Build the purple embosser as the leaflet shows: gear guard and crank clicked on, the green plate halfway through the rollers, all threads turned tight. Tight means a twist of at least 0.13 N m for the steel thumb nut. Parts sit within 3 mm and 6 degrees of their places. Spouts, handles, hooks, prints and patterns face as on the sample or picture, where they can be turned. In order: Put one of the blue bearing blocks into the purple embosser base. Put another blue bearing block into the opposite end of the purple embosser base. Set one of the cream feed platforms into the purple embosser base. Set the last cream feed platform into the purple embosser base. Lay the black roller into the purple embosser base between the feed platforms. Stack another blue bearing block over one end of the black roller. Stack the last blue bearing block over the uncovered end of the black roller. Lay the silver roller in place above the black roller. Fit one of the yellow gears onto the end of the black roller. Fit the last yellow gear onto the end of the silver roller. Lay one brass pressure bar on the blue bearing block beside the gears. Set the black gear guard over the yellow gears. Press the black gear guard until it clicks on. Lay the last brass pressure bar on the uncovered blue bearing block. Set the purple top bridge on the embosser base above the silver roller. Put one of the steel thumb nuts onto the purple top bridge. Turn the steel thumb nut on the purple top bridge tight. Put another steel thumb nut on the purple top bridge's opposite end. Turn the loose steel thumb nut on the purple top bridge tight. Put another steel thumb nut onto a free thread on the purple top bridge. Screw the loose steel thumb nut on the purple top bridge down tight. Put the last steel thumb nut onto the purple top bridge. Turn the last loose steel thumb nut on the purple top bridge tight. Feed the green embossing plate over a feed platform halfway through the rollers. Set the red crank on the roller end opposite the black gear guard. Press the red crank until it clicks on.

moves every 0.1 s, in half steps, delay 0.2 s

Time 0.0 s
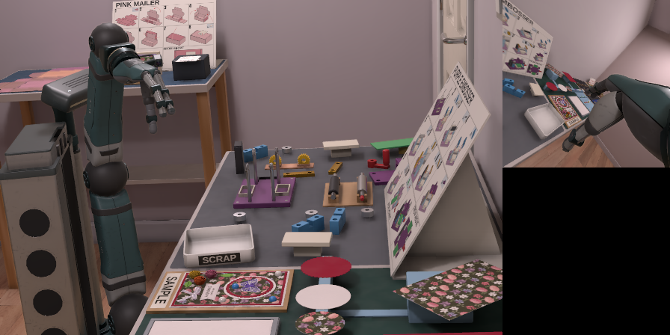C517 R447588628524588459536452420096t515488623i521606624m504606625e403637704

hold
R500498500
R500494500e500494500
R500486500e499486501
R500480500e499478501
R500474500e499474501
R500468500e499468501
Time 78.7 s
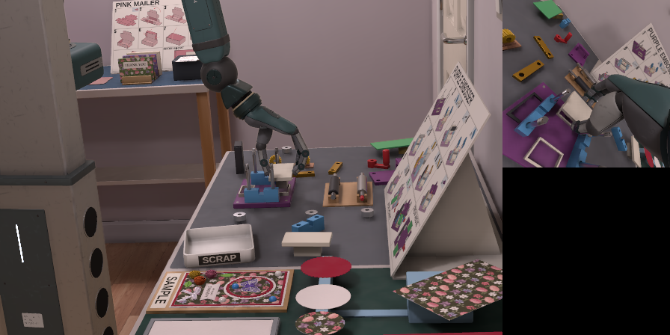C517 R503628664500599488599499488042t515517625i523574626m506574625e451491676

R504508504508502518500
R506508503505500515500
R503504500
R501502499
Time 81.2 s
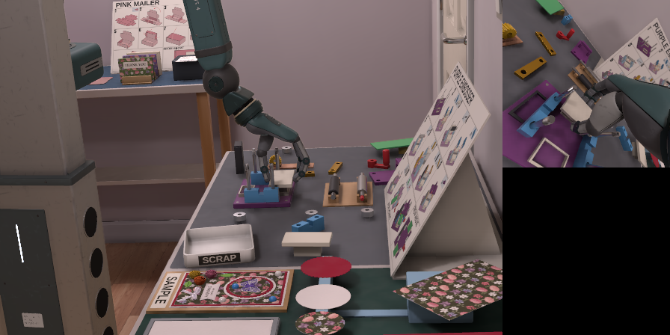C517 R503632664499599489599500488045t516514625i524575626m506574625e453494675

Rm500507500
Rt499498500i500504500
Rt500501500
R500492500
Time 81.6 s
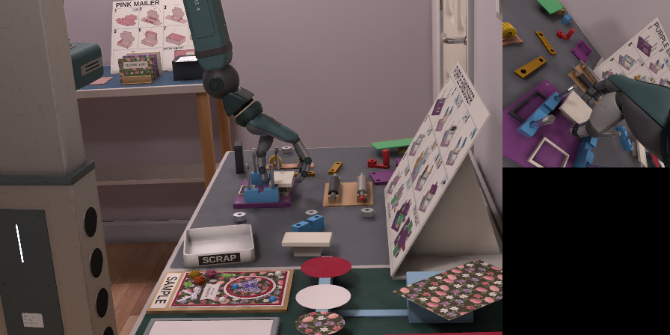C517 R503632664499599489599500487057t515509625i524583626m506582625e453494675

R500476500
R500452500
R500428500
R497422500t500499500i500501500m500501500
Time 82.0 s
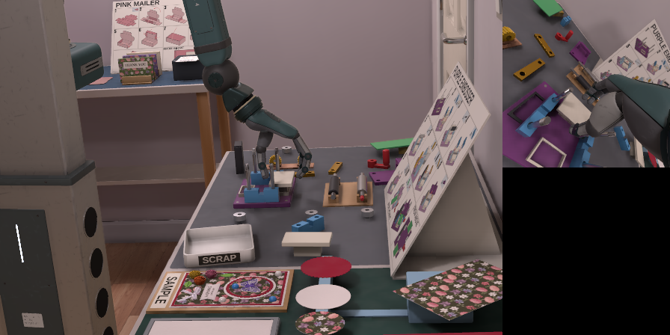C517 R503627664499599489599500488056t515511625i524582626m506583625e451489676

R499434499
R505456489
R513478471500502503500
R523492450500506506500
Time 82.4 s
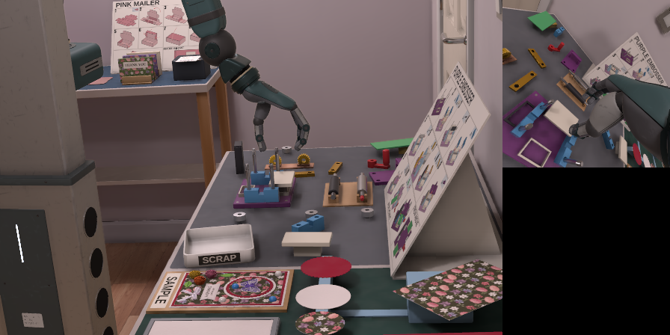C517 R503614663499599489599500487058t515510625i524583626m506583625e444480678

R533498427499508507500
R539500410497508509500
R541500404497508509500
R543500403497508509500
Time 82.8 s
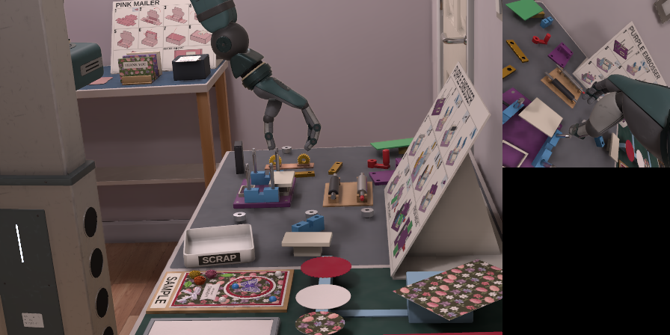C517 R509612649493599488598505482058t515510625i524583626m506583625e443481671

R543500400499506510500
R541500398499506510500
R541498401499506507500
R537502408499504507500
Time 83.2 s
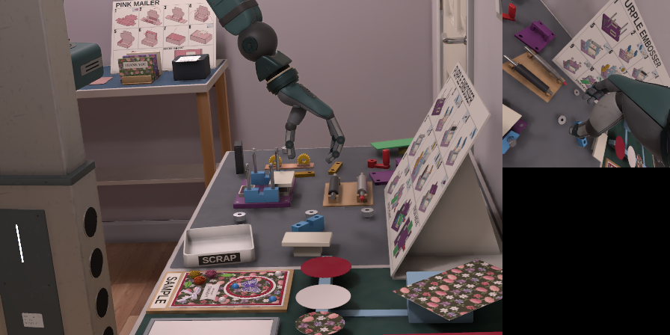C517 R518612627485598489597512477058t515510625i524583626m506583625e446490662

R532508420499502507500
R525522438499502504500
R515542461
R507548481
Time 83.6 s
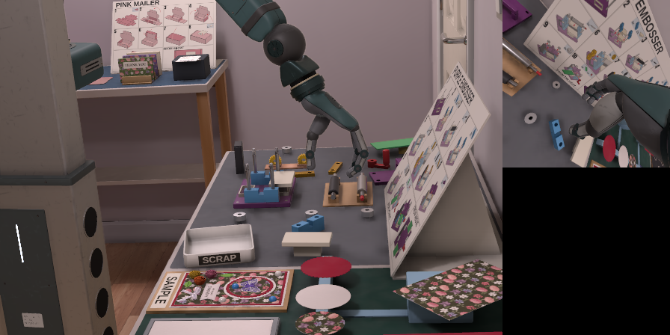C517 R525613612479597489595517475058t515510625i524583626m506583625e448499656

R504542493
R501528499500500500500
hold
hold
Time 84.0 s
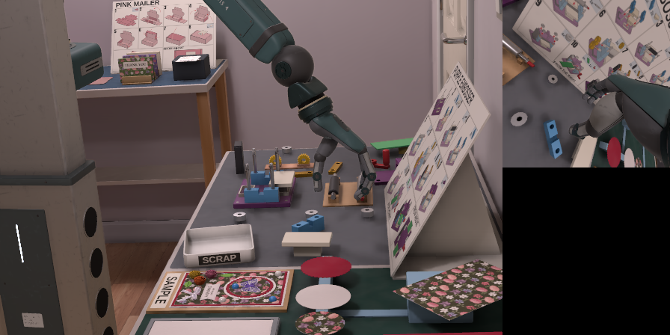C517 R527623608479597489595518475058t515510625i524583626m506583625e451510653

hold
B500500495
B500500481
R499500499 B500500462
B500500449
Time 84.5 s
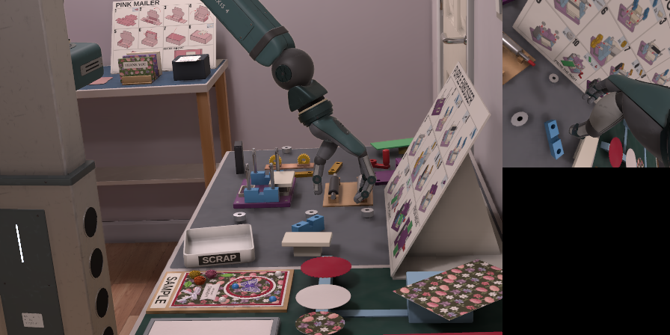C517 R526623607479597489595518474058t515510625i524583626m506583625e451511652

R499500499 B500500444
B500500449
B500500462
B500500482
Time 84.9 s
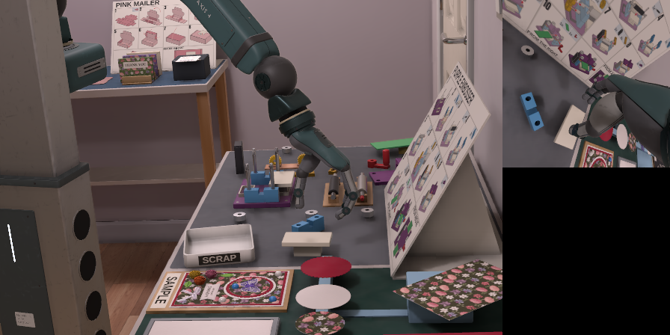C517 R515623587477597492591518461058t515510625i524583626m506583625e446511643

R501500501
hold
hold
R500500500
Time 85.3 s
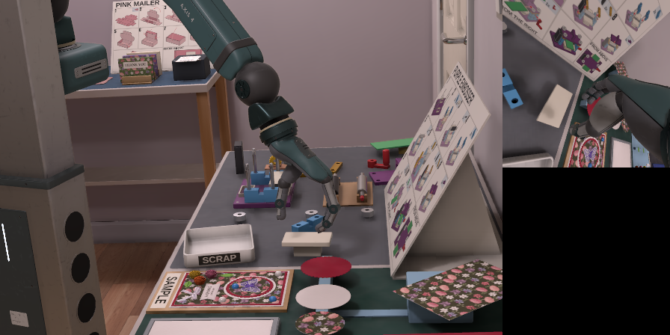C517 R508623578477597494588518455058t515510625i524583626m506583625e443511638

hold
hold
hold
R500504500
R500506500
